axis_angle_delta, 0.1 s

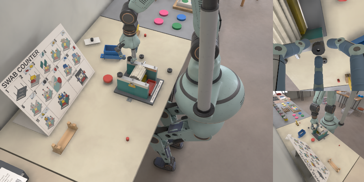R 288 58 122, 0 -1 -100, 72 -69 0, 38, tips 0 -27 146, 23 14 146, -23 14 146. Base. Camera -91 933 1013, 23 -60 -77, -92 -38 2

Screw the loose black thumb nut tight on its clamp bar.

rotation: 0.00 0.00 1.00 30.0; gripper: 3.8; thumb: 0.0 0.0 0.0; index: 0.0 0.0 0.0; middle: 0.0 0.0 0.0
base: 0.0 0.0 0.0
